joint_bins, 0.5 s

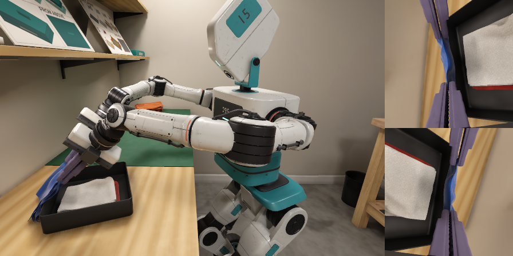R joints 104 24 -100 80 -105 52 -30, 688 -43 126, 65 27 -71, 74 -1 67, 2. L joints 102 30 -98 81 -101 49 -39, 690 71 126, 63 -34 -70, -74 1 -67, 3. Torso joints 224. Base. Camera 559 679 443, -36 -88 -31, -93 37 2

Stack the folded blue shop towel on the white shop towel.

127 137 129 153 140 144 140 11 127 138 128 153 138 144 140 0 128 128 128 128
